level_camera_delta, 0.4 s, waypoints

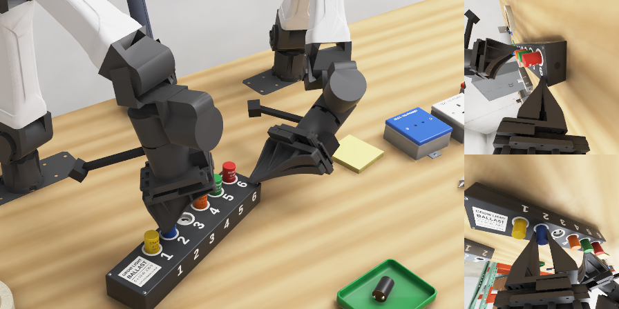R -75 730 837, 30 95 2, -7 1 100, 20. L 58 744 964, -58 44 -68, 47 87 15, 0. Camera 793, 2 59 81, 100 -3 0

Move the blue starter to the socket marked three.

R500483502500500500490 L500500500500500499500
